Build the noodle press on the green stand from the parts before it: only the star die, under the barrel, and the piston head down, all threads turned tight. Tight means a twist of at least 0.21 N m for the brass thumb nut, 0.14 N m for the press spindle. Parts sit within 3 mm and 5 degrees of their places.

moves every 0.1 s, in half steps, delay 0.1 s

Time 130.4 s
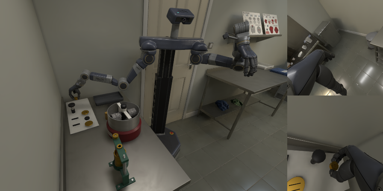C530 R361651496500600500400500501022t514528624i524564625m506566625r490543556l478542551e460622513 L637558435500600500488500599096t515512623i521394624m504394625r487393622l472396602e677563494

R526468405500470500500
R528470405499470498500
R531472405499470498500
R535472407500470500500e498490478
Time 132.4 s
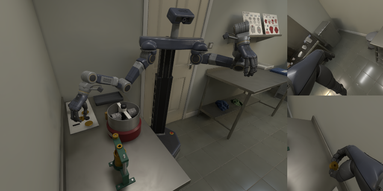C530 R420625398500600501461501408022t515528624i524564625m506566625r490543556l478542551e466610480 L637558435500600500488500599096t515512623i521394624m504394625r487393622l472396602e677563494

R587480445500470500500
R589480448497470500500
R589482451499470498500
R591482454500472500500
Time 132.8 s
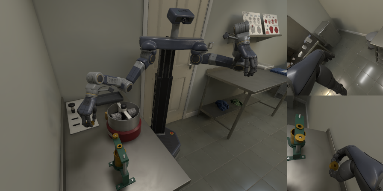C530 R437622387500600500480500402022t515528624i524564625m506566625r490543556l478542551e469608475 L637558435500600500488500599096t515512623i521394624m504394625r487393622l472396602e677563494

R593482456500472500500
R589484461499470498500
R583484463499470498500
R568488473500470500500t501517495m500492497
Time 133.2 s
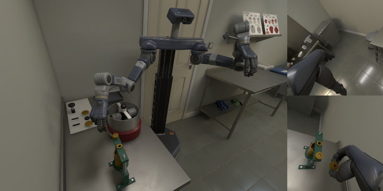C530 R459619376500600501505501400022t515528624i524564625m506566625r490543556l478542551e475603467 L637558435500600500488500599096t515512623i521394624m504394625r487393622l472396602e677563494

R553488480498472501500
R540492488499478498500
R528494493499484498500
R513496497
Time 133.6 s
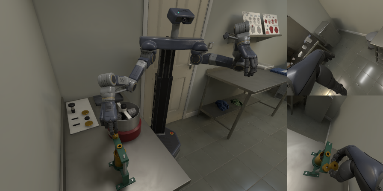C530 R468617372500600500522500402022t515528624i524564625m506566625r490543556l478542551e477600464 L637558435500600500488500599096t515512623i521394624m504394625r487393622l472396602e677563494

hold
R501496502
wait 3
R498498504
hold
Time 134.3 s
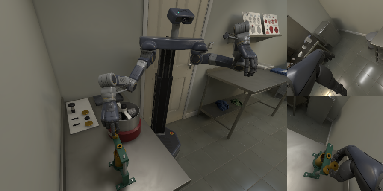C530 R469617372500600500523500403022t515528624i524564625m506566625r490543556l478542551e478599463 L637558435500600500488500599096t515512623i521394624m504394625r487393622l472396602e677563494

hold
hold
B503501500
B512504500
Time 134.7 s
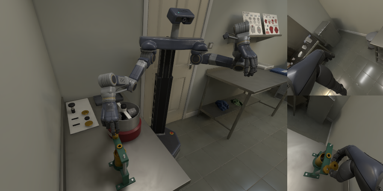C530 R468617372500600500523500403022t515528624i524564625m506566625r490543556l478542551e478599463 L637558435500600500488500599096t515512623i521394624m504394625r487393622l472396602e677563494

B524509500
B534513500
R509502492 B541515500
B542516500
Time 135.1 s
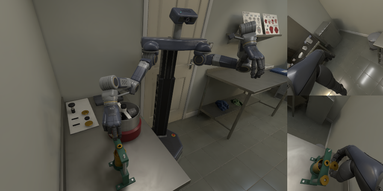C530 R475617359500600500523500403022t515528624i524564625m506566625r490543556l478542551e485599450 L643558422500600500488500599096t515512623i521394624m504394625r487393622l472396602e683563480

B538515500
B530512500
B519507500
B507502500
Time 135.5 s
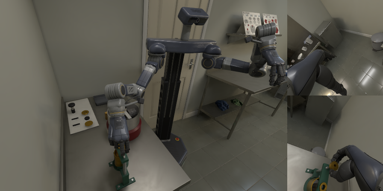C530 R483617345500600500523500403022t515528624i524564625m506566625r490543556l478542551e491600439 L651559408499600501488499599096t515512623i521394624m504394625r487393622l472396602e690563469

hold
hold
hold
hold
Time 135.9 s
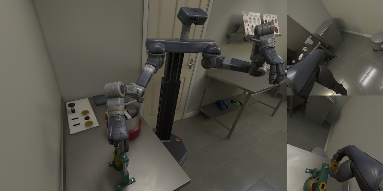C530 R482616347500600500523500403022t515528624i524564625m506566625r490543556l478542551e491600437 L650558410500600500488500599096t515512623i521394624m504394625r487393622l472396602e690563468

hold
hold
hold
hold
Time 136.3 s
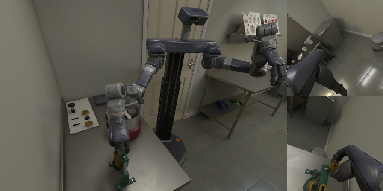C530 R482617345500600500523500403022t515528624i524564625m506566625r490543556l478542551e491599437 L651559409500600500488500599096t515512623i521394624m504394625r487393622l472396602e690563468

hold
R503490503
R504488502
R503506503
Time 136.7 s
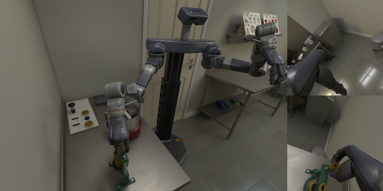C530 R483616346500600500523500403022t515528624i524564625m506566625r490543556l478542551e491599437 L650558409500600500488500599096t515512623i521394624m504394625r487393622l472396602e690563468

R501528504
R500532503
R500522503
R500510503
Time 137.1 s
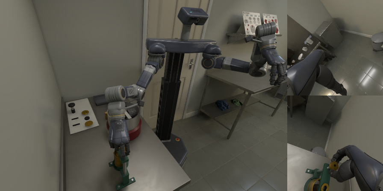C530 R483622346500600500523500403022t515528624i524564625m506566625r490543556l478542551e492602438 L650558409500600500488500599096t515512623i521394624m504394625r487393622l472396602e690563468

hold
hold
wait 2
R503500503
R503504503
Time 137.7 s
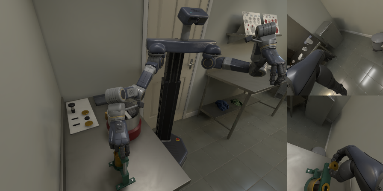C530 R483622346500600500523500403022t515528624i524564625m506566625r490543556l478542551e492602438 L650558409500600500488500599096t515512623i521394624m504394625r487393622l472396602e690563468

R503508503
R501510502
R501512502
R500514503
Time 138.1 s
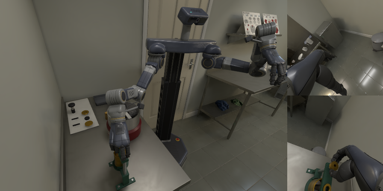C530 R483625346500600500523500403022t515528624i524564625m506566625r490543556l478542551e492604439 L650558409500600500488500599096t515512623i521394624m504394625r487393622l472396602e690563468

R500512503
R500508503500504500500
R500504503500522500500
R503500503500544500500
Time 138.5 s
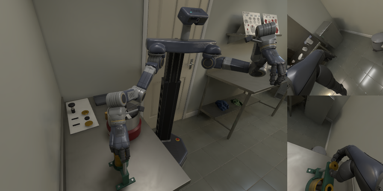C530 R483627346500600500520500402022t515528624i524564625m506566625r490543556l478542551e493605439 L650558409500600500488500599096t515512623i521394624m504394625r487393622l472396602e690563468

R503500503500562500500
R501500502500570500500
R501498502500566500500
R500498503501554502500
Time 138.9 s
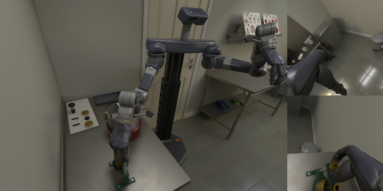C530 R483627345501600500468500405022t514528624i524564625m507566625r490543556l478542551e498610440 L650558409500600500488500599096t515512623i521394624m504394625r487393622l472396602e690563468

R500498503501532502500t504518495i498489496
hold
hold
R496496501t503514497i499492498m499494498
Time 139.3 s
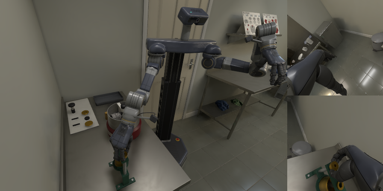C530 R483627345500600500455500411022t514528624i524564625m507566625r490543556l478542551e500610440 L650558409500600500488500599096t515512623i521394624m504394625r487393622l472396602e690563468

R492496493t501505499i500497499m500498499
R489496486t499500500i500501500m500501500
R491496479t499500499i500503500m501504500
R514498470t499502499i500505501m500504501
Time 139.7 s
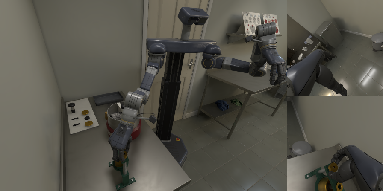C530 R482627343500600501455501411032t514518625i524564625m506567625r490543556l478542551e500607438 L651558409500600500488500599096t515512623i521394624m504394625r487393622l472396602e690563468

R540498473
R548498508t501510499
R535498549t501504499r500499502l500499501
R494498556t501501500i500501500r500497503l500499503
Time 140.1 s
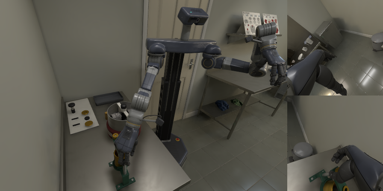C530 R490627344500600500455500411028t514525624i524567625m506569625r490543556l478541551e503610439 L651559408500600501488499599096t515512623i521394624m504394625r487393622l472396602e690563467

R454496542r500498506l500499503
R432500537i500501500r500499505l501498503
R422504535i500501500m497490497r500500504l501498503
R431504504m497484496
